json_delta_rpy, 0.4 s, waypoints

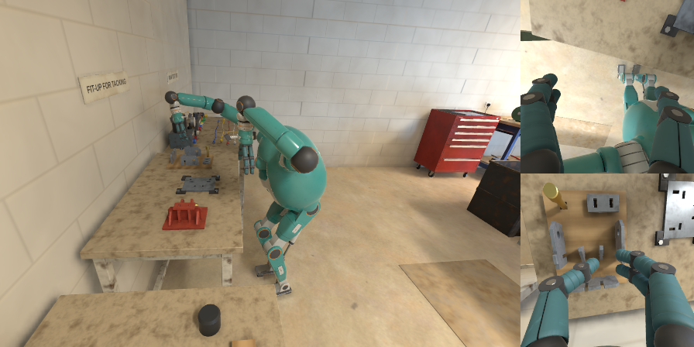R 553 -262 170, -22 20 -95, 20 97 16, 22, tips 0 -20 145, 12 19 147, -12 19 147. L 335 307 224, 0 0 -100, 0 -100 0, 126, tips 0 75 145, 12 -74 147, -12 -74 147. Base. Camera 577 1198 619, -30 -85 -43, -95 31 5

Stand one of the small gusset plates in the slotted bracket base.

{"right": {"position": {"x": 0.3, "y": -0.7, "z": -52.4}, "rotation": {"roll": -0.5, "pitch": 0.2, "yaw": 0.0}, "grip": 0.18, "thumb": {"thumb_x": 0.0, "thumb_y": -0.6, "thumb_z": 0.2}, "index": {"index_x": 0.0, "index_y": 0.3, "index_z": 0.1}, "middle": {"middle_x": 0.0, "middle_y": 0.3, "middle_z": 0.1}}, "left": {"position": {"x": 0.1, "y": 0.3, "z": 0.2}}, "base": {"forward": 0.0, "left": -0.1, "turn_left": 0.0}}
